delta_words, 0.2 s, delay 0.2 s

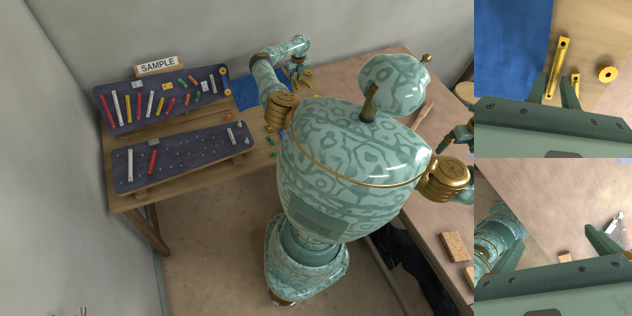R 741 944 622, 0 100 1, 100 0 2, 110. L 239 1094 1172, 0 100 0, 95 0 30, 27. Base. Camera 1120, -4 84 54, 100 5 0

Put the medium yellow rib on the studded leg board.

R right 0 L down 12 tipaway 0 B500500500
